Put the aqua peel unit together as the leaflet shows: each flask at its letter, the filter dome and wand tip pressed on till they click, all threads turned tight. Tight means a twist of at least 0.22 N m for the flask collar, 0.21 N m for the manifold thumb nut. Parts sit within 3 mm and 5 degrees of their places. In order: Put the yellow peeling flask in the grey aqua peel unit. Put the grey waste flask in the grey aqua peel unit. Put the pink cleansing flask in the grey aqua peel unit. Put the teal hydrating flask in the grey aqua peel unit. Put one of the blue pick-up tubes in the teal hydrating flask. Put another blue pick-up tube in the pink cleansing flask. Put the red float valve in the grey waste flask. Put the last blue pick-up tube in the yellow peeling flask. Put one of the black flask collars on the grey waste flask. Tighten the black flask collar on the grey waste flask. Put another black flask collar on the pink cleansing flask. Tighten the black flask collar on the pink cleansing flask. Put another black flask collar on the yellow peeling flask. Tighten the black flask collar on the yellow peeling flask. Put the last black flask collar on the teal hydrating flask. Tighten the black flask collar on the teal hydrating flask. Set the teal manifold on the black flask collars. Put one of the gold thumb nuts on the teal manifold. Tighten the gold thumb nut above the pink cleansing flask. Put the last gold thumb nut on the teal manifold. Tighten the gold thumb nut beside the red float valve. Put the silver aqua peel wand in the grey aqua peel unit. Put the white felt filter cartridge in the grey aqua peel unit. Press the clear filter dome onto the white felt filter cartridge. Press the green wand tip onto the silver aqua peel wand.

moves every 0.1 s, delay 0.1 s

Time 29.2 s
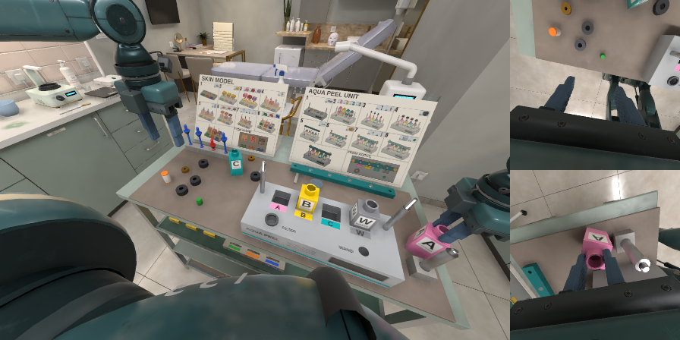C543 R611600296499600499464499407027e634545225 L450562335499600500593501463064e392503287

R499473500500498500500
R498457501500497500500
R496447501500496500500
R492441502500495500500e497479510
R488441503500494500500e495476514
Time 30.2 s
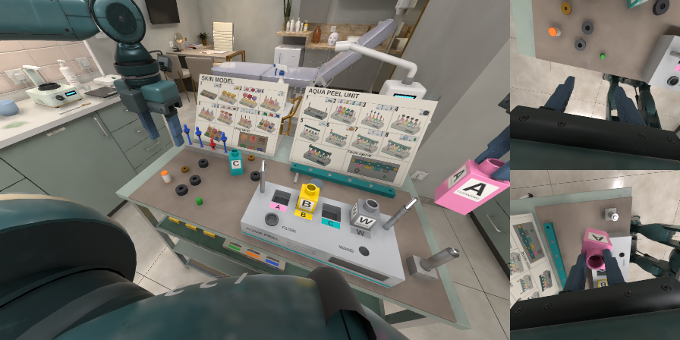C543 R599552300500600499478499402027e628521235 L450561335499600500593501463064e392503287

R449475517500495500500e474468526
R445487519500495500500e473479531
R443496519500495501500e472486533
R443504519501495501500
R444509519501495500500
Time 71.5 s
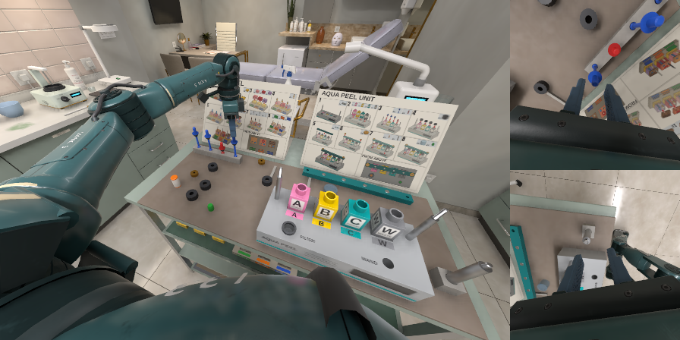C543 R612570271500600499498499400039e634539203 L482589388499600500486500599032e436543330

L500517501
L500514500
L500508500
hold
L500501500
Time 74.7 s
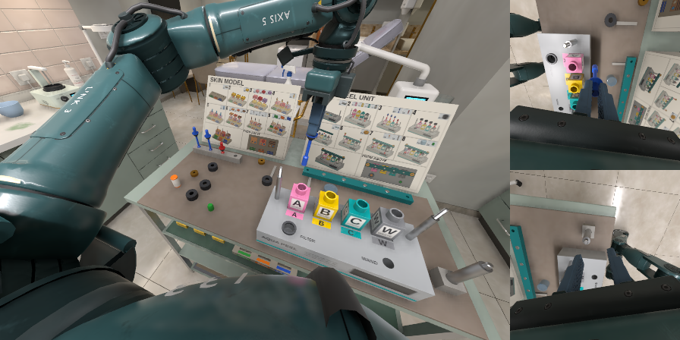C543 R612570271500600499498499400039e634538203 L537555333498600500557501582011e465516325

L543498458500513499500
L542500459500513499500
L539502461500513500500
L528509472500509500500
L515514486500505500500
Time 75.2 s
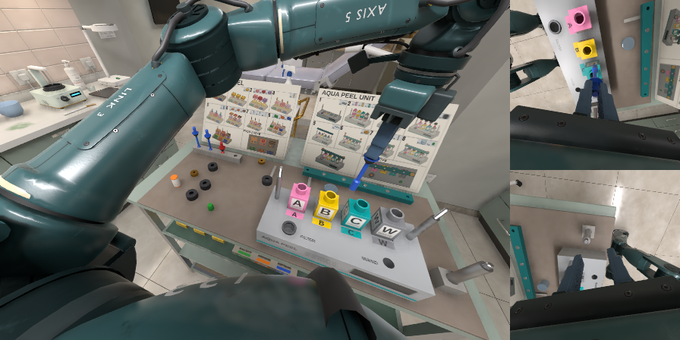C543 R612570271500600499498499400039e634538203 L560555311498600501576501565011e487514316

L505511496
hold
hold
hold
L500502500
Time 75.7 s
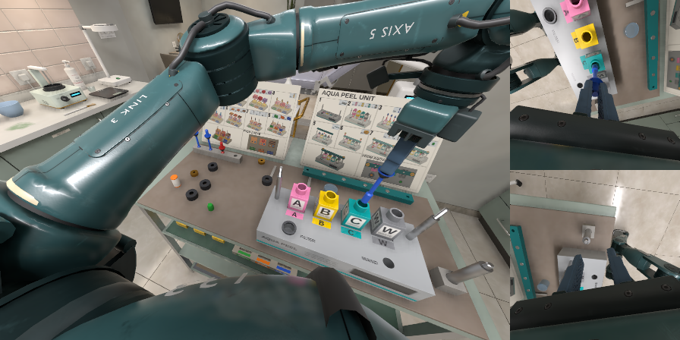C543 R612570271500600499498499400039e634538203 L564559307498600501579501562011e491516314

L501505501
L501509501
L500512500
L500519500
L500526501
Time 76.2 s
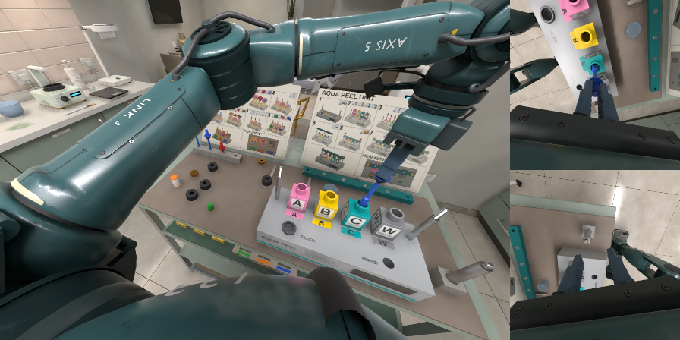C543 R612570271500600499498499400039e634538203 L564563307498600501579501562011e491518315

L500529501
L500529500
L500529500
L500528500
L500521500
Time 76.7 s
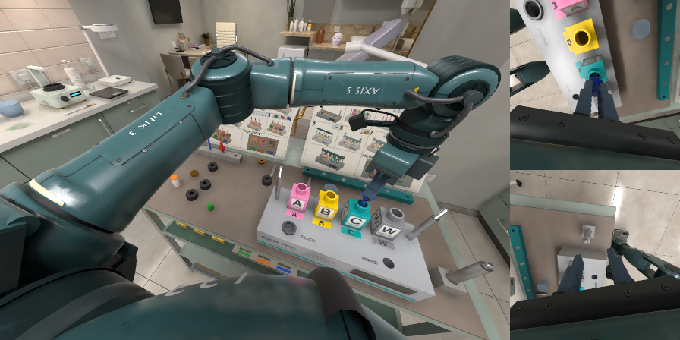C543 R612570271500600499498499400039e634538203 L564579308498600501579501562011e491525318

L500512500
L500506500
L500504500
hold
hold
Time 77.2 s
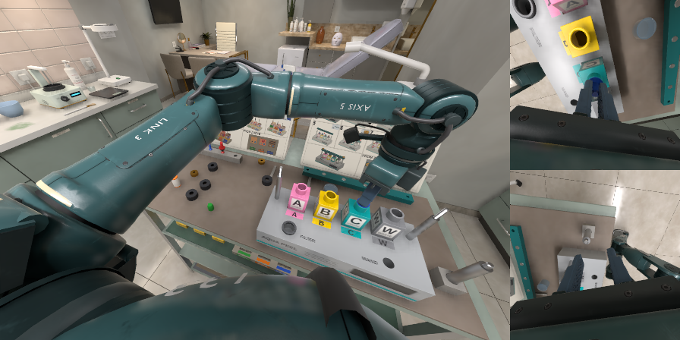C543 R612570271500600499498499400039e634538203 L564584308498600501579501562011e491529318

L500500500500500500512
hold
hold
hold
L500499500
L498490501500499500500
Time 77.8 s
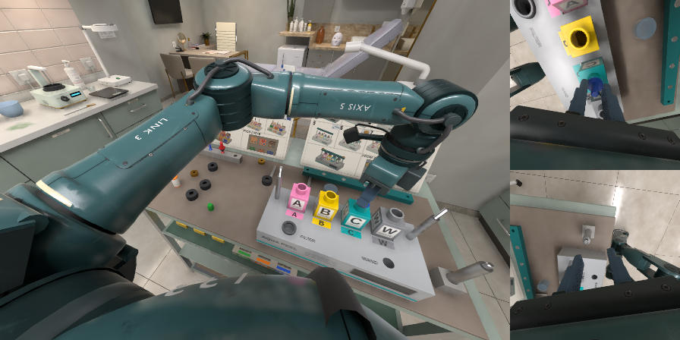C543 R612570271500600499498499400039e634538203 L564584308498600501579501562023e491529318

L493482505500498500509
R500500500 L479485517500493500500
L464492530500488500500
L456498537500485500500
L455500538500485500500
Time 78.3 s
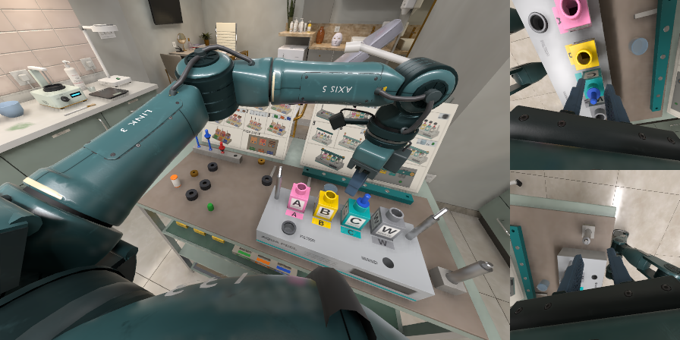C543 R612570271500600499498499400039e634538203 L556578315498600501572501570032e481526323

L455501537500485500500
L455501537500484500500e455498509
L454501538500485500500
L455501538500485500500
L455502537500485501500
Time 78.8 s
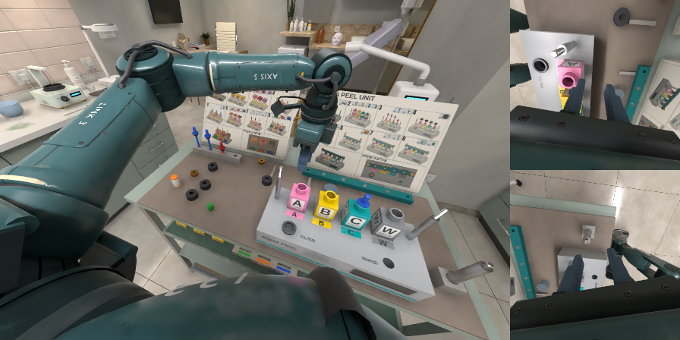C543 R612570271500600499498499400039e634538203 L531579335499600501549500587032e456526329

L455502537500485501500
L455502538500485500500
L455502538500485500500
L455503537500485500500
L455503537500484500500
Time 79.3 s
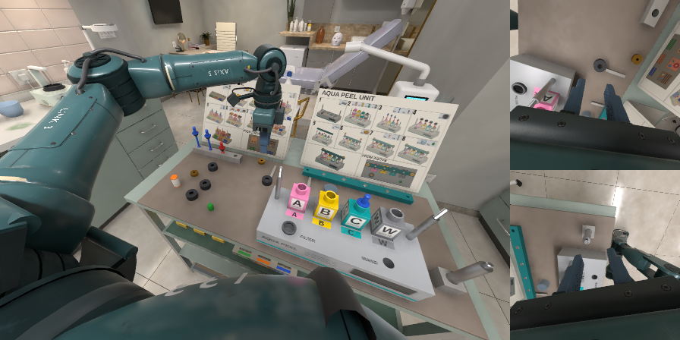C543 R612570271500600499498499400039e634538203 L507580355499600500523500597032e437528329

L455503538500484500500e479502495
L455503538500485501500e484500495
L455502537500485501500
L455503537501485500500
L455504537501485500500
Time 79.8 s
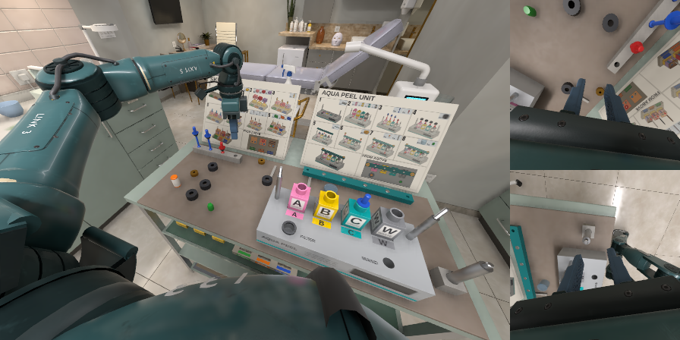C543 R612570271500600499498499400039e634538203 L482581376499600499493501600032e426530326

L455505537500485500500
L456506537500485501500
L458507534501486501500
L469510525501490501500
L483512515501494500500
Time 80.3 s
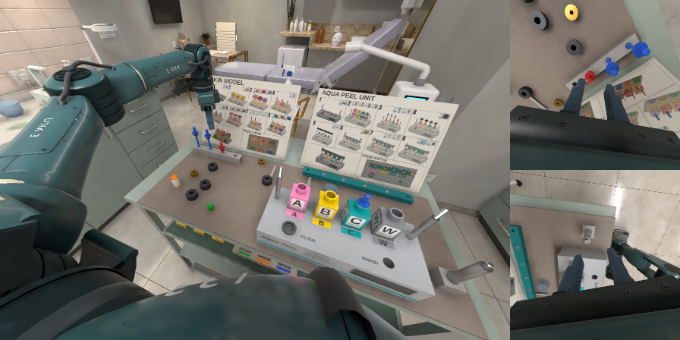C543 R612570271500600499498499400039e634538203 L458584395499600499466501594032e428533327

L494509507500497500500
hold
L501500500
hold
L500501500
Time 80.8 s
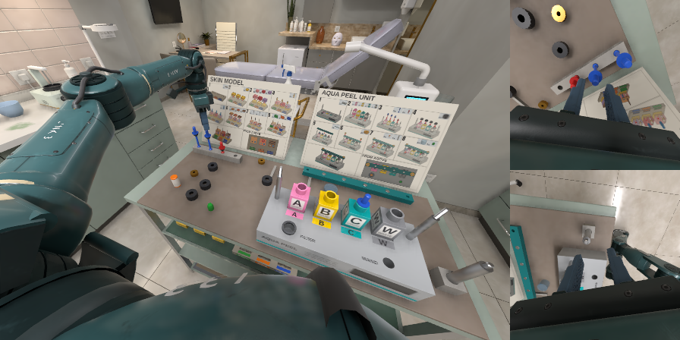C543 R612570271500600499498499400039e634538203 L454587399499600499461501592032e431535328

L500506500
L501511500
L501516501
L500517501
L500513500
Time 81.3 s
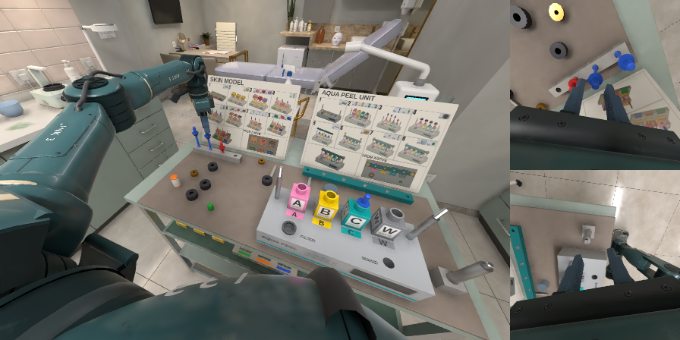C543 R612570271500600499498499400039e634538203 L454592399499600499461501592032e430537329

L500508500
hold
hold
L500500500500500500475
hold
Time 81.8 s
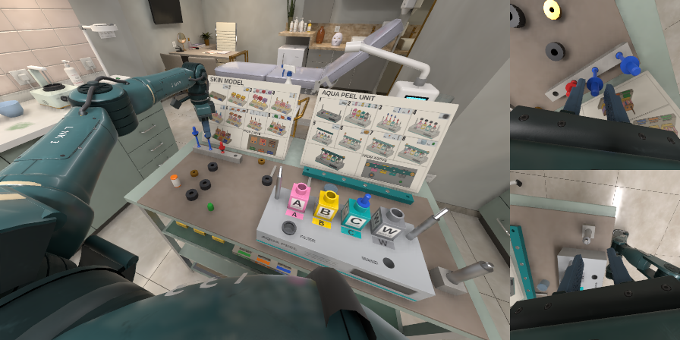C543 R612570271500600499498499400039e634538203 L454596399499600499461501592032e430539329

hold
hold
hold
hold
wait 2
L500488500
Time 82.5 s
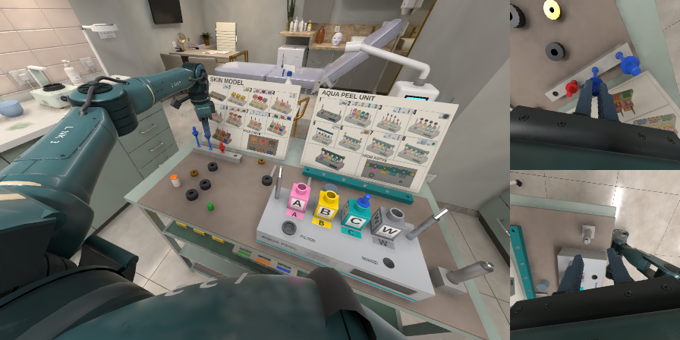C543 R612570271500600499498499400039e634538203 L454596399499600499461501592011e430539329

L501475498500501500500
L509463490500507500500
L519458481500513500500
L529462471500517500500
L536471464500519500500e487483493
